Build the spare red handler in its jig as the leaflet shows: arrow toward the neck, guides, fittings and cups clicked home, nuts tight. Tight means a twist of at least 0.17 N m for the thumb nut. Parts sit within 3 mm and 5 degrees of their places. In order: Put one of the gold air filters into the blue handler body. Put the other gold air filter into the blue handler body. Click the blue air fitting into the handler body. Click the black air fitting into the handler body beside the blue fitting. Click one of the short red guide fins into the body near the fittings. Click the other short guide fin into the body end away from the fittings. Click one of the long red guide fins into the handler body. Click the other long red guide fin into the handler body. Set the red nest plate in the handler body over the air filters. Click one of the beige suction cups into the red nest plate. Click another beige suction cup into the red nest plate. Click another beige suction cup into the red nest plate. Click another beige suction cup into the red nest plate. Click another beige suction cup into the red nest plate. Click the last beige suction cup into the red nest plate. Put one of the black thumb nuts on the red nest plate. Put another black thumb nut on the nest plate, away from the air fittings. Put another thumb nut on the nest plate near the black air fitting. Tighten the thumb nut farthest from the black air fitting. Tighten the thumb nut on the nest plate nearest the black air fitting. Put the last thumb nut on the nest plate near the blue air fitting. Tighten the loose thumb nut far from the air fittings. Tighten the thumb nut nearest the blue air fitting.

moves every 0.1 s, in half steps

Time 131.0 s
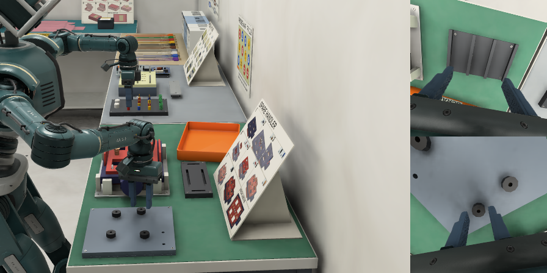C520 R456686610499600500403499525034e414617549 L430659771500600501494499600085e362609803

R500522500
R500510500
R500504500
hold
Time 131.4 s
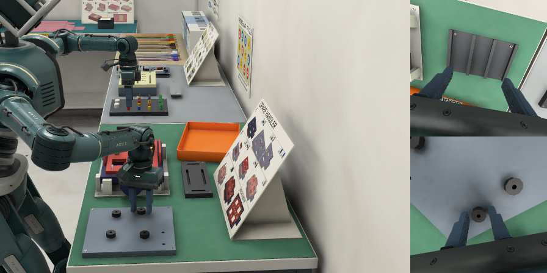C520 R455689610499600500403499525034e414618549 L430659771500600501494499600085e362609803

R500500500500500500466
hold
hold
hold
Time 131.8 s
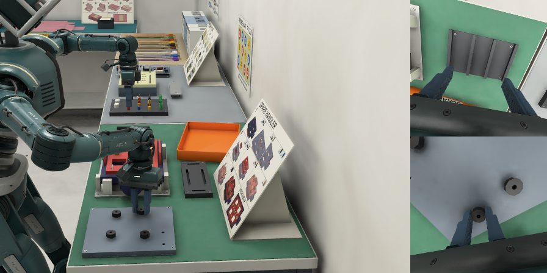C520 R455689610499600500403499525023e414618549 L430659771500600501494499600085e362609803

hold
hold
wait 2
R500476500
R500450504
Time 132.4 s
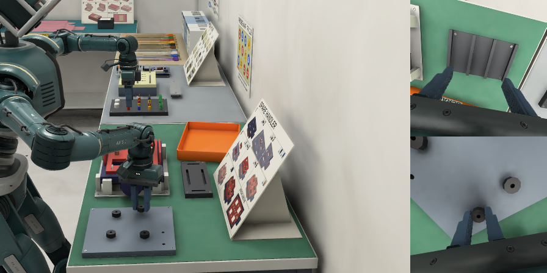C520 R456685610500600500403500525022e414618549 L430659771500600501494499600085e362609803

R495432520500496500500
R488426539500490500500
R479434565500486502500
R474448585500486502500
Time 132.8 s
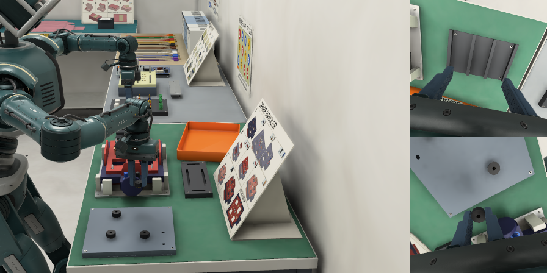C520 R452671621499600500402499518022e418614552 L430659771500600501494499600085e362609803

R471462597500486500500e561484557
R471470599500486500500
R469478601500486500500
R471482601500486500500
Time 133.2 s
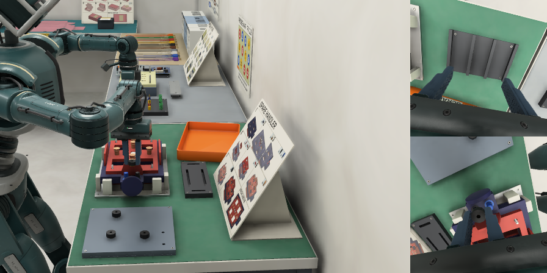C520 R446665642500600499400500507022e432611567 L430659771500600501494499600085e362608803

R471486601502486500500
R469488605502486500500
R469492603500486500500
R469496603500486500500
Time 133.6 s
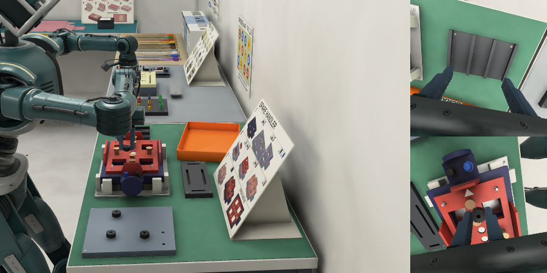C520 R439662665499600499400499496022e443611588 L430659771500600501494499600085e362608803

R469498603502486500500e525492603
R469500605502486500500 Le500498500
R469502603500486500500
R469504603502486500500
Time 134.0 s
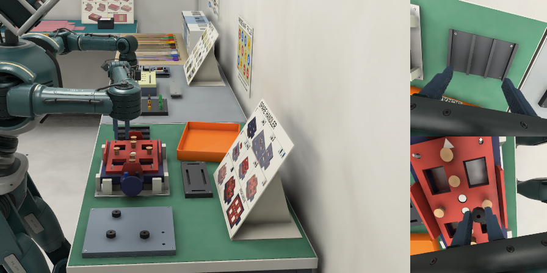C520 R433663687499600499401499486022e447609611 L430659771501600501494499600085e362608803

R469512601502486500500
R471514599502486500500
R474518589500486500500
R478522573500488498500
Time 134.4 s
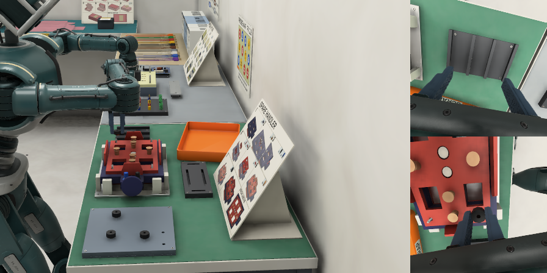C520 R427666708499600499403499476022e444611633 L430659771500600501494499600085e362608803

R488522547502492498500
R495520524502496500500
R500512508
hold
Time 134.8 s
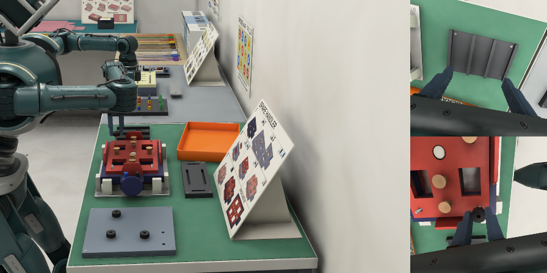C520 R426669713500600499404499473022e441613640 L430659771500600501495499600085e362608803

hold
R500500500
hold
R498504500
R498506500
R498508500
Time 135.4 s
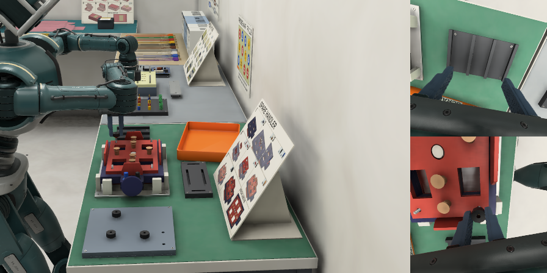C520 R425670713500600499404499473022e441614640 L430659771500600501494499600085e362608803

R500508500
R500512500
R500514500
R500514500
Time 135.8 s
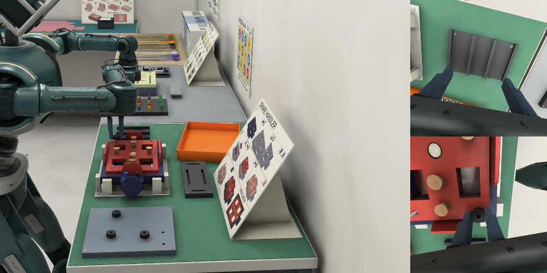C520 R425673713500600499404499473022e441615640 L430659771500600501494499600085e362608803

R500512500
R500508498
hold
hold
R500502500500544500500
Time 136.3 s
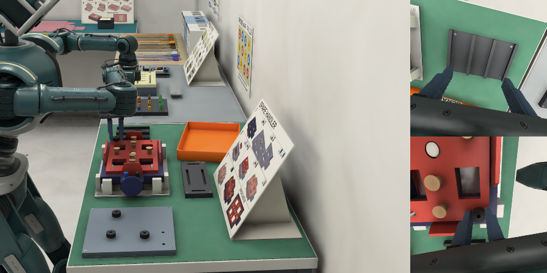C520 R425674713500600500404499473022e441616640 L430659771501600501494499600085e362608803

R500502500500590500500
R500502498500608500500
R500502498500610500500e500508498
R500502498500612500500
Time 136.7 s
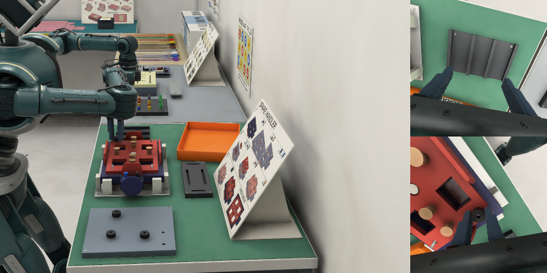C520 R425674713499600499410500544022e441618640 L430659772500600501494499600085e362608803

R500502500500610500500
R500502500500610498500e500504498
R500502500500604498500
R500502500500566500500
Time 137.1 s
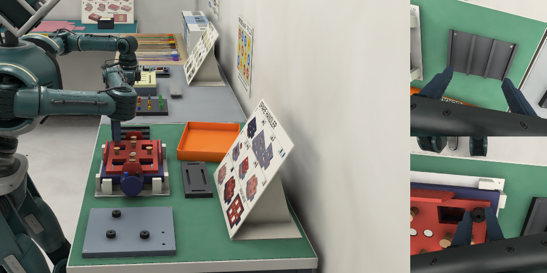C520 R425674713499600500469500595022e441619640 L430659771500600501494499600085e362608803

R500502500500524500500
hold
hold
R500502500500500500515
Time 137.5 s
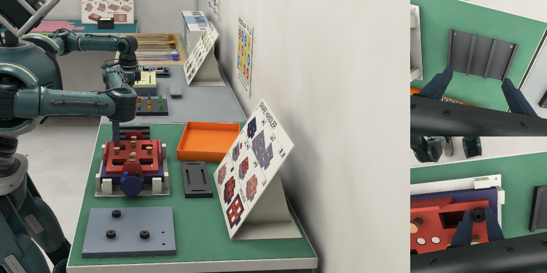C520 R425674713499600500479500598022e441620640 L430659771500600501494499600085e362608803

R500502500500500500510
hold
hold
R500492500
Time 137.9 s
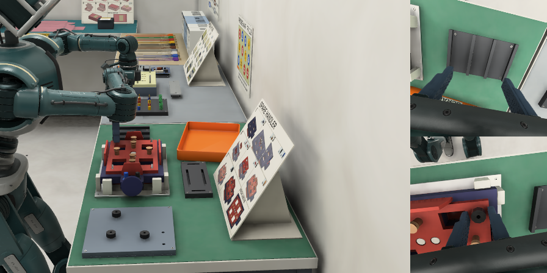C520 R425674713499600500479500598032e441620640 L430659771500600501494499600085e362608803

R500478500
R501468486
R504462460500496500505
R509466432500492500500
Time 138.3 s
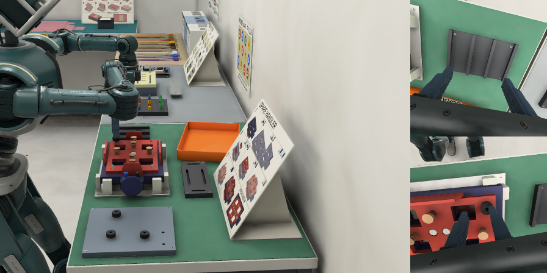C520 R426667707499600500477500597037e442617636 L430659772501600501494500600085e362608803

R512476411500490500500
R515486397500490500497
R515492393500490500500e511492396
R515496393498488500500
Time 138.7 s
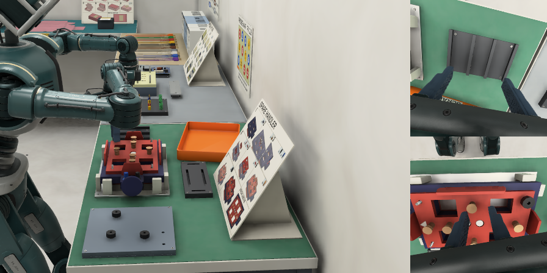C520 R429664685500600501470499595034e446616615 L430658771501600500494500600085e362608803

R515500393498488500500
R515504391498488502500
R515504391500490502500
R513506393500490500500
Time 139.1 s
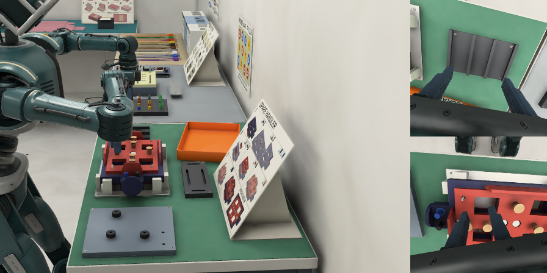C520 R432664661499600501462499592034e443616590 L430659771500600500494500600085e362608803

R513508393498488500500
R515510393498488500500
R515512395498490500500
R515516393498490500500
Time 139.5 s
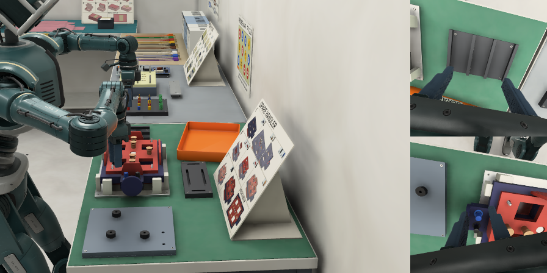C520 R435667638500600501454499589034e431616566 L430659771501600500494500600085e362608803

R515518395500488502500
R515522397500488502500
R513528397498490500500
R513534405498490500500
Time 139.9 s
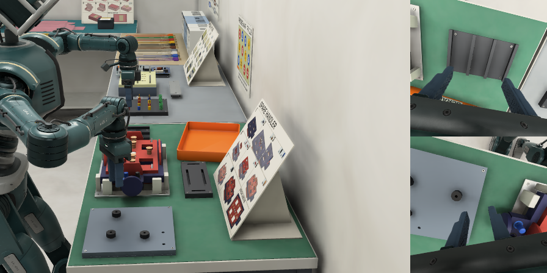C520 R438672615499600501447499585034e412615548 L430659771501600500494500600085e362608803

R510538420500490500500
R507536444500492500500
R503532470
R502522490498498500500
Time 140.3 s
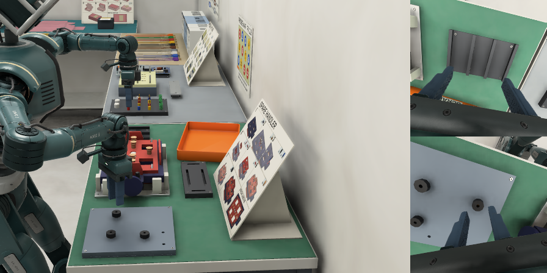C520 R439679605499600501443499582034e401615541 L430659771501600501494499600085e362608803

R500510498
hold
hold
hold
R500508500
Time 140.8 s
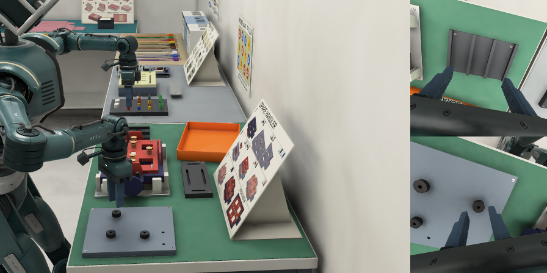C520 R439680605499600500442499582034e401616541 L430659771500600501494499600085e362608803

R500518500500498500500
R500528500
R500534500
R500530500
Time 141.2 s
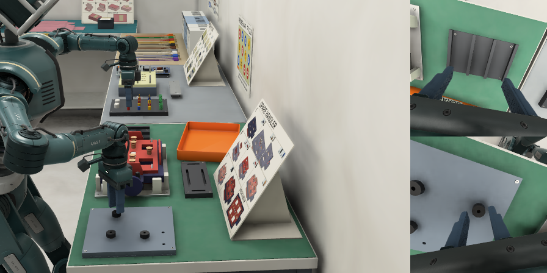C520 R439686605499600500442499581034e402617542 L430659771500600501494499600085e362608803

R500520500
R500510500
R500504500
hold
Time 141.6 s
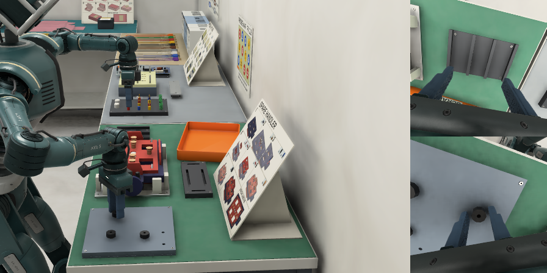C520 R439689605499600500442499581034e402618542 L430659771500600501494499600085e362608803

hold
R502500500500500500466
hold
R500500500
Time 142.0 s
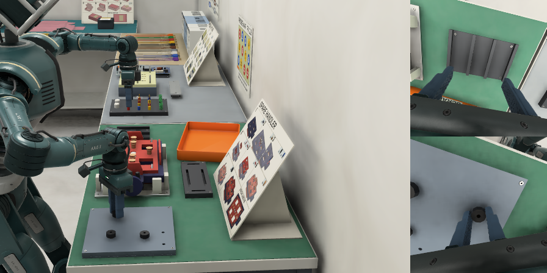C520 R439689605499600500442499581024e402618542 L430659771500600501494499600085e362608803

hold
hold
hold
R500476500
R500450504500498500500
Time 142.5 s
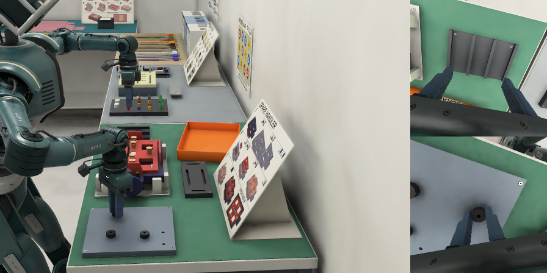C520 R439687605499600500442499581024e402618542 L430659771500600501494499600085e362608803

R503432522500492500500e518480505
R508428544500486500500e543482520
R510436573500482500500
R513448593500478500500
